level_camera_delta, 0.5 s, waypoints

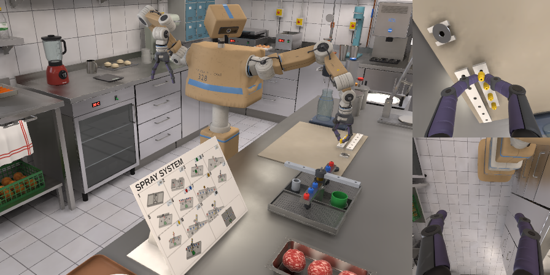R -229 485 1898, 0 100 0, 83 0 -56, 126, tips 0 -74 146, 0 74 147. L 689 721 1648, 7 100 6, -64 0 77, 8, tips 0 13 145, 0 -12 146. Base. Camera 774, 0 40 92, 100 -1 0

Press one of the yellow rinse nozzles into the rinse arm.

R500500499 L454442432503556511492t500480490i500529483
